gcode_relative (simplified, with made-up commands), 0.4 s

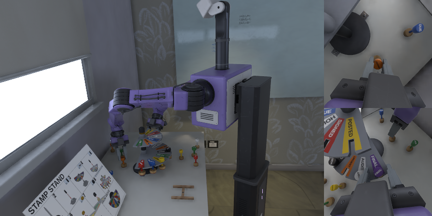R 447 106 108, -10 65 -76, 99 15 0, 49. L 508 289 57, -25 15 -96, 50 86 1, 26. Base. Camera -434 1085 730, 59 -74 -31, -79 -60 -7

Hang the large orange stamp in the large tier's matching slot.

T1 G91 G1 X0.7 Y-6.3 Z6.7
T2 G91 G1 X1.7 Y-12.8 Z31.7 A0.1 B0.0 C-2.0 S0.4
